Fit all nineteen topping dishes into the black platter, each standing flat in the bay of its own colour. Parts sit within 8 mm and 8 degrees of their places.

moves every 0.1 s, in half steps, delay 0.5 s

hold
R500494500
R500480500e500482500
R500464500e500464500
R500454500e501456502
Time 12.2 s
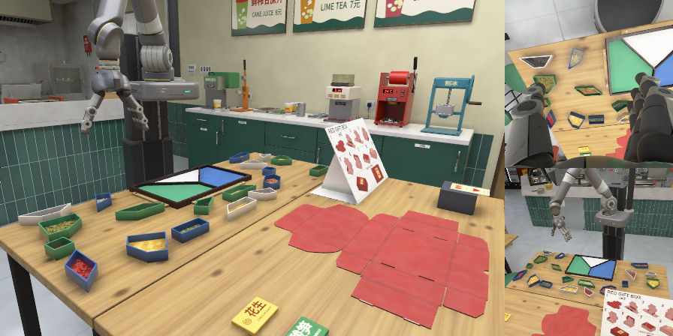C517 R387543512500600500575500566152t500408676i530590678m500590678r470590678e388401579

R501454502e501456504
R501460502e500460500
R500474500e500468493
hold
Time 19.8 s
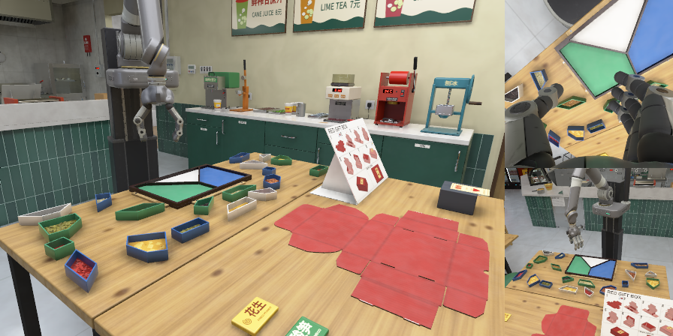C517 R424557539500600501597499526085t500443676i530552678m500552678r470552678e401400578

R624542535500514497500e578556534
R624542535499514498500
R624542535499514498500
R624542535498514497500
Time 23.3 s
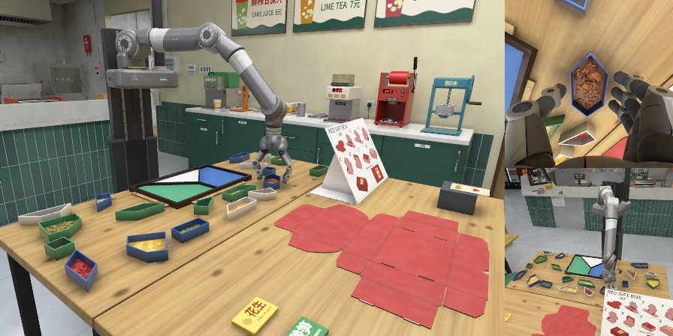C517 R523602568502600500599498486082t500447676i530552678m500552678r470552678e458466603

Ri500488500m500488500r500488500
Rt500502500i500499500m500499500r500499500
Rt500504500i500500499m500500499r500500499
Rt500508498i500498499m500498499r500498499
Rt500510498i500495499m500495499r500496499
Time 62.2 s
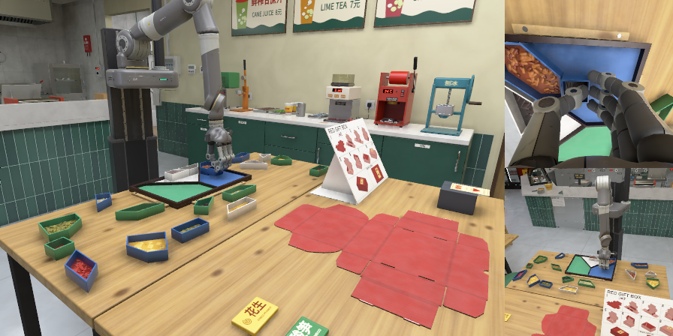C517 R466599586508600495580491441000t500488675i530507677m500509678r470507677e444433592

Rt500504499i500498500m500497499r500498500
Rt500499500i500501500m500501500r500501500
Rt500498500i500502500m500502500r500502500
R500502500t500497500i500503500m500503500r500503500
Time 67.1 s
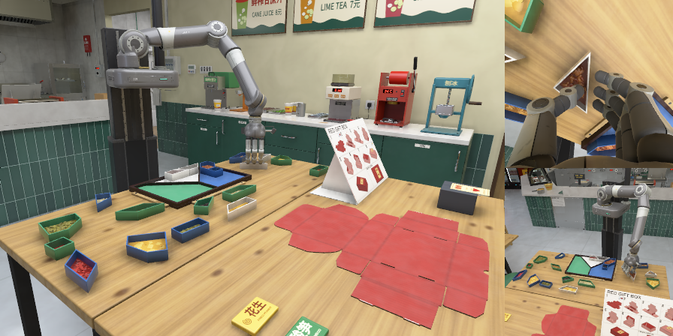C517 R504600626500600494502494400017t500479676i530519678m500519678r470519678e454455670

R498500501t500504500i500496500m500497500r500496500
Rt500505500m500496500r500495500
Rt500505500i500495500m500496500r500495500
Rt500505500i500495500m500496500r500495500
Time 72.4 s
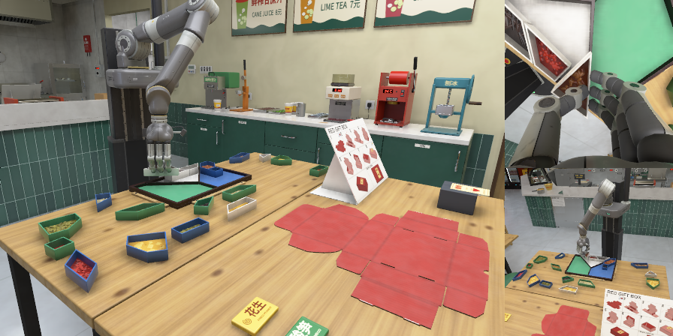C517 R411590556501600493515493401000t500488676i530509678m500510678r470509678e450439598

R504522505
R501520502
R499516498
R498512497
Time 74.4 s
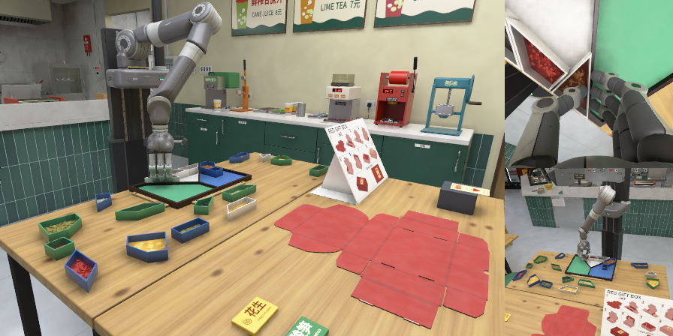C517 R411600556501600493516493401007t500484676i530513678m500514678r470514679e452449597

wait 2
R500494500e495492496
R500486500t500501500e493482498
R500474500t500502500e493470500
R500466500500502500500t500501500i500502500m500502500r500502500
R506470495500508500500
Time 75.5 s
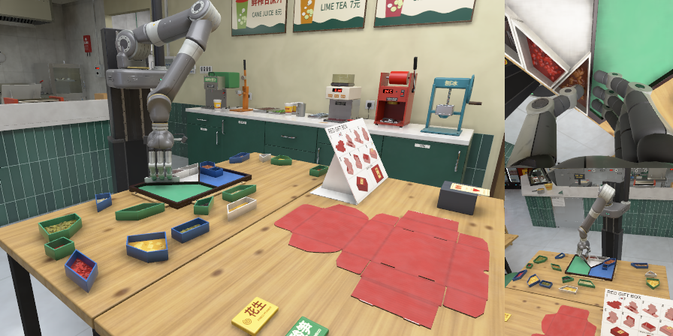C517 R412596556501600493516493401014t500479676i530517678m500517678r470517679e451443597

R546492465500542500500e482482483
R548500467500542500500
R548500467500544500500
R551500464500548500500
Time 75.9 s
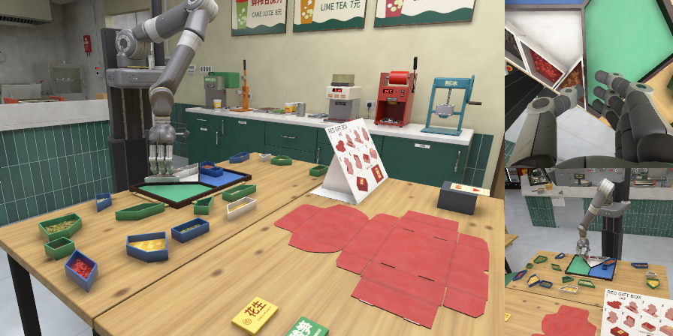C517 R416590553499600493500493400016t500480676i530519678m500519678r470519679e446434594

R557500459499550498500
R560500457499554498500
R564500452502560499500
R570500447502566499500
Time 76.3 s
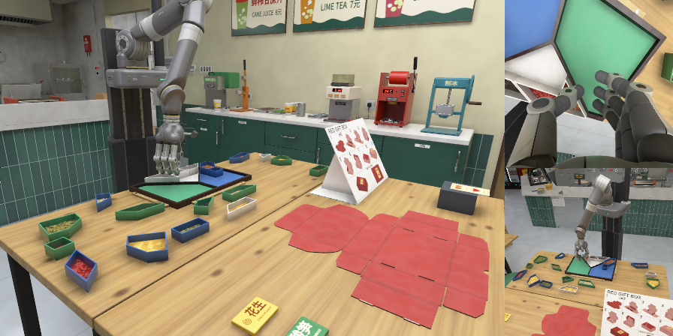C517 R426589545497600494469494405016t500480676i530519678m500519678r470519679e446434594

R577500442499570498500
R581500441497574500500
R584500439499578498500e512580499
R586502435499578498500
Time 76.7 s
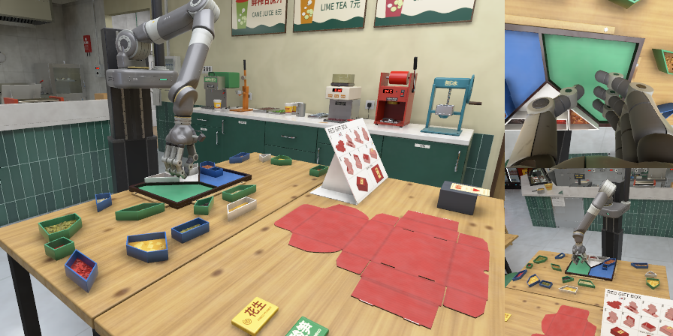C517 R439589536495600496435494425016t500480676i530519678m500519678r470519679e453445601

R585504436498578497500
R580504437498576497500
R575506443498570497500
R566512448498562497500
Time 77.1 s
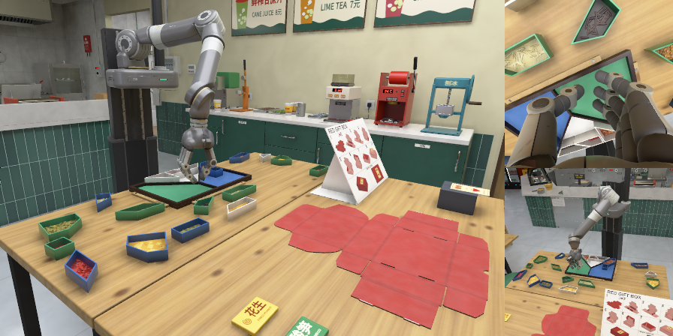C517 R456589524494600499405494470016t500480676i530519678m500519678r470519679e457461602

R558516454498554497500
R544520465499540496500
R528522477499526496500
R513514488498514497500
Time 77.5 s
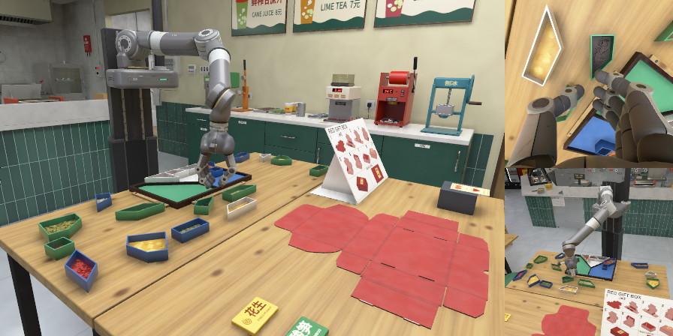C517 R474589510494600502404493527016t500480676i530519678m500519678r470519679e453478592

hold
hold
hold
hold
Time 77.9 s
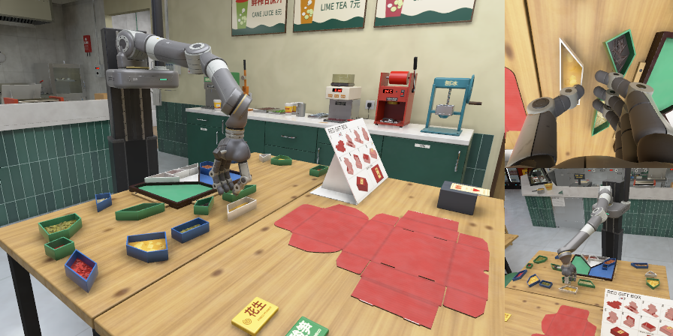C517 R485594502495600504420493559016t500480676i530519678m500519678r470519679e444490580

hold
R499508498502500499500
R498518497
R498528497
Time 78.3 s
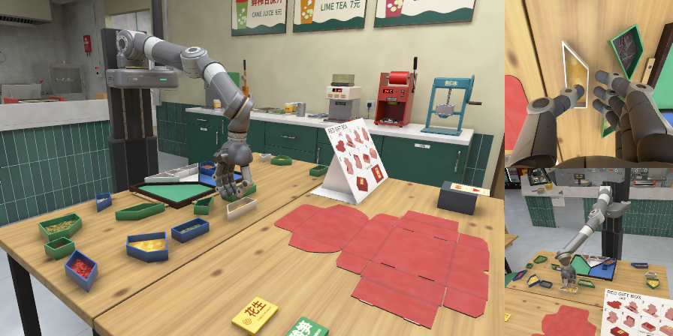C517 R487595501496600503422495562016t500480676i530519678m500519678r470519679e444490580

R499530498
R500526500
R500516500
R500508500
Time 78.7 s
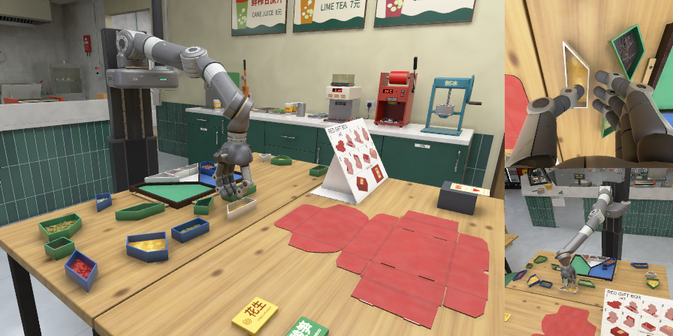C517 R487596501496600503422495562016t500480676i530519678m500519678r470519679e442492578

hold
hold
Rt500504500i500495499m500496500r500494499
Rt500505500i500494499m500495500
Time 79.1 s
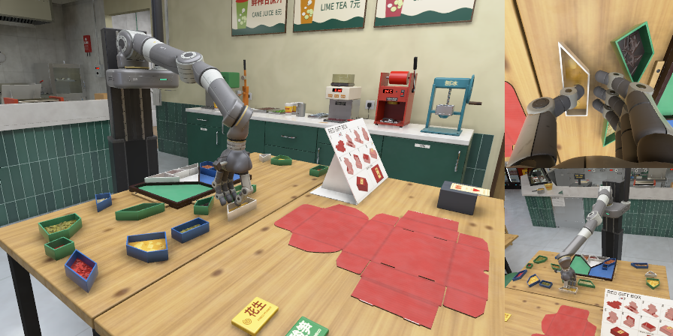C517 R486602501496600503422495562016t500480676i530519678m500519678r470519679e439496576

Ri500495500m500495500r500494500
Rt500505500i500496500m500495500r500495500
Rt500505500i500496500m500495500r500495500
Ri500495500m500495500r500494500
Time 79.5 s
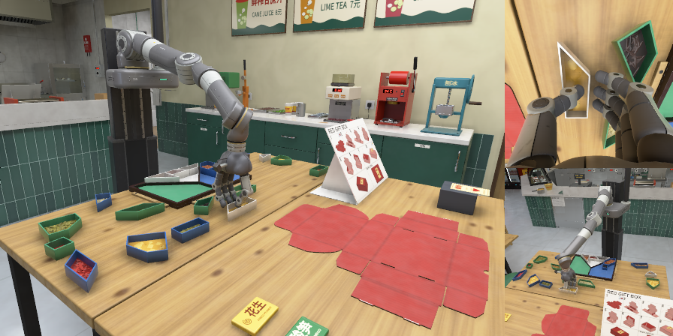C517 R486602501496600503422495562015t500480676i530518678m500518678r470518679e439496576

Rt500505500i500495500m500495500r500499500
Rt500501500i500501500m500499500r500499500
Rt500507497i500498498m500497498r500496498
Rt500513494i500494497m500494497r500492497
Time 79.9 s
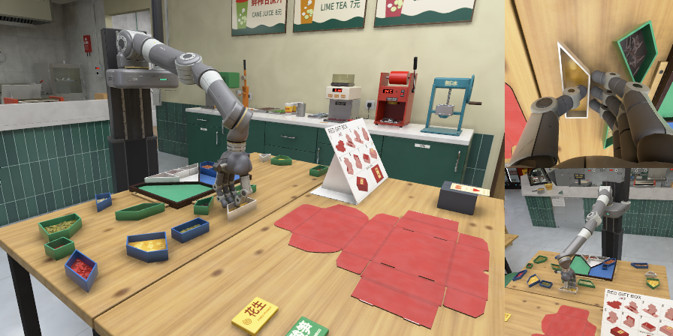C517 R486602501496600503422495562003t500486676i530512678m500512678r470511678e439496576

Rt500517491i500491496m500491495r500490495
R500498500t500516492m500492496r500491496
R500486500t500516492m500491496r500491496
R500470500i500491497m500491497
R500450500
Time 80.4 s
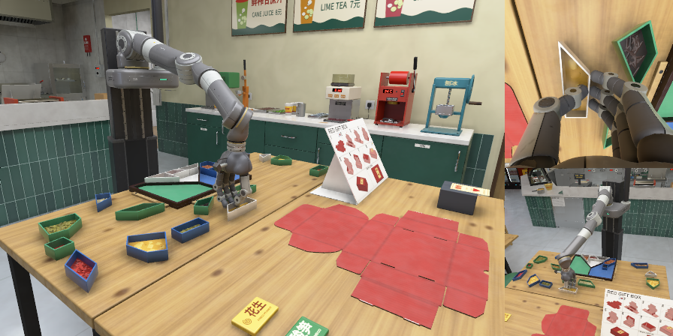C517 R486602501496600503422495562000t500488676i530510678m500510678r470509678e439496576

R498438501500498500500
R498452507500492500500e526466528
R492476513500484500500
R482488523500470500500
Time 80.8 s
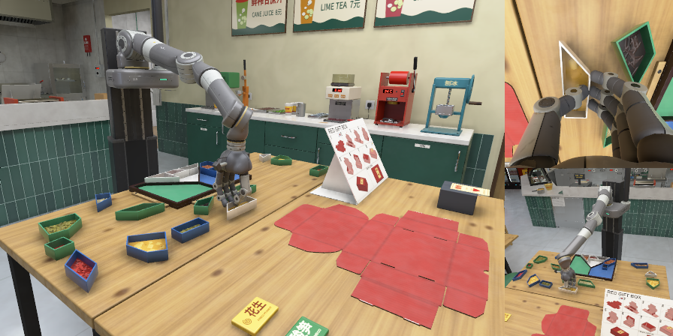C517 R486599501496600503422495562000t500488675i530510678m500509678r470509678e441493577

R475486536500454500500
R467488552498436501500
R460496563500422503500
R458500567501416502500
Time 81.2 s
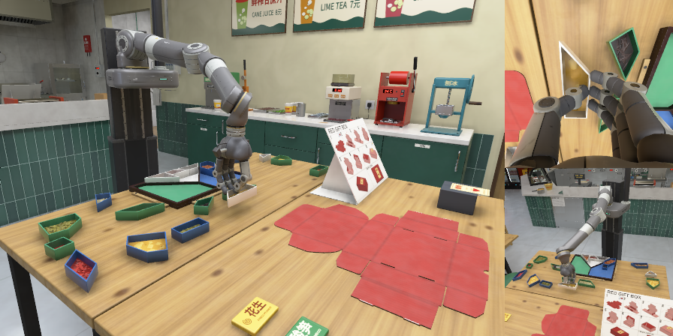C517 R486590502497600503418496557000t500488675i530510678m500509678r470509678e447485583

R455500566501414502500e518438551
R455498566500414503500e513438548
R455498566500416503500e505432536
R457498565500416500500e499434526
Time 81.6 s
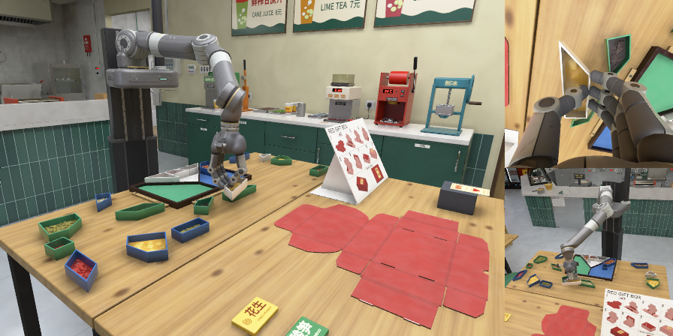C517 R479588513496600500401496515000t500488675i530510678m500509678r470509678e455474596

R455500566501414502500e493434518
R455500566501416502500
R455498566501416502500
R454498565501416502500
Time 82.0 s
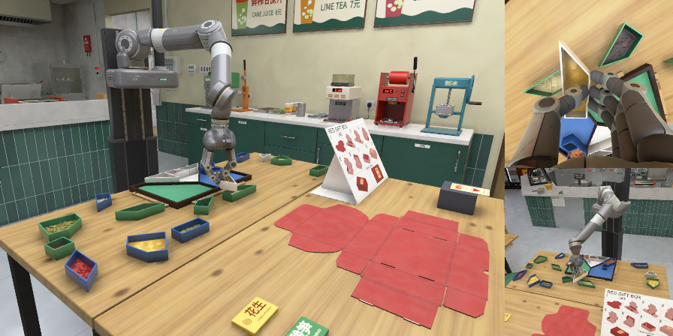C517 R469588527496600497412496452000t500488675i530510678m500509678r470509678e458459606

R457500565500416500500
R457500565500416500500
R455498564501416502500e453444450
R461500557501426502500
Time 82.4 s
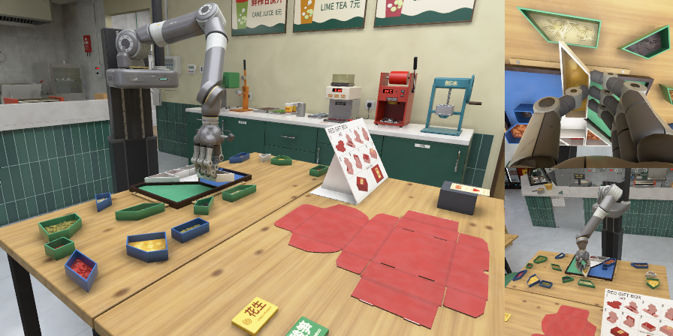C517 R459588542499600495460495409000t500488675i530510678m500509678r470509678e454443607

R466502548501436502500
R468502544501442502500
R470504543503446500500
R470506540503450500500
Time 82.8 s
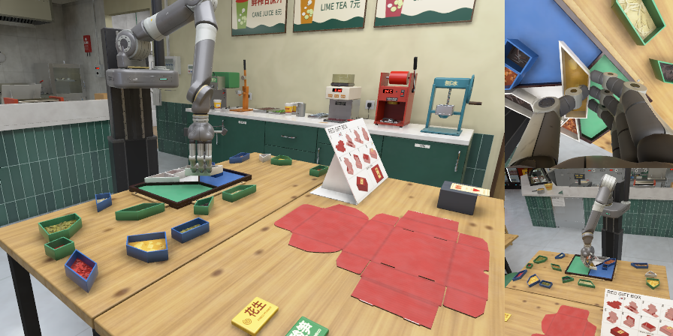C517 R449588556501600495523494403000t500488675i530510678m500509678r470509678e445428598

R477506532502458499500
R483508528502468499500
R489508516502480499500
R495504506
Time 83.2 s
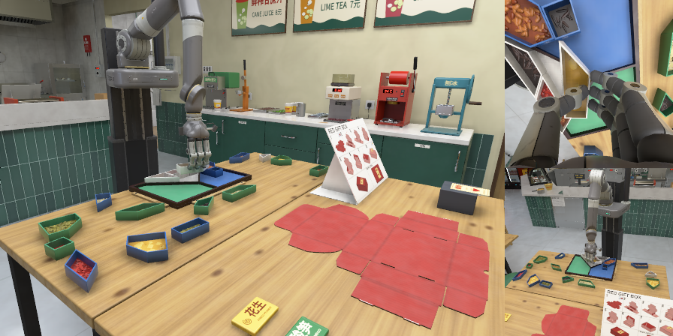C517 R443589566503600496564495423000t500488675i530510678m500509678r470509678e431422581

hold
hold
hold
R501502502500500500500
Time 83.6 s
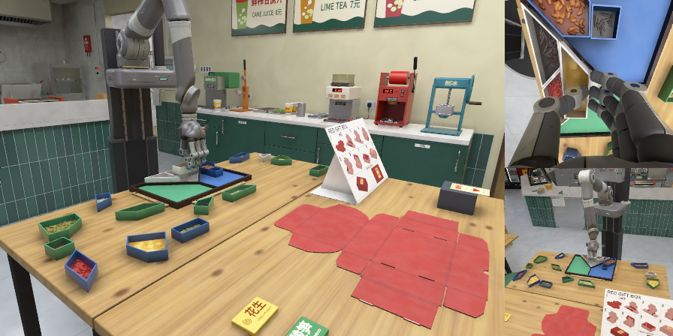C517 R439590572504600497581495442000t500488675i530510678m500509678r470509678e422424570

R500506503499498498500
R500510503
R500514500
R497518500
R493520500
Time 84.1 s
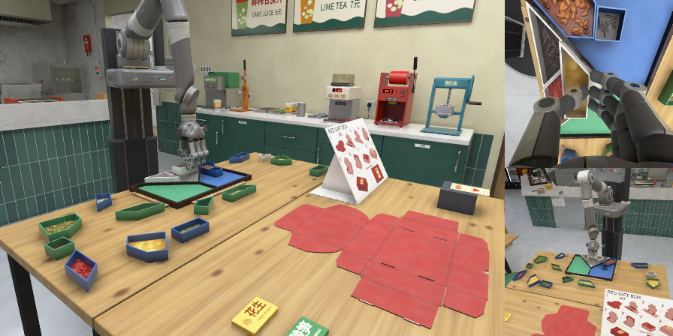C517 R439591572505600497581495442000t500488675i530510678m500509678r470509678e421424570

R494520499
R497520500
R500516500i500490496m500491496r500492497
R500512500
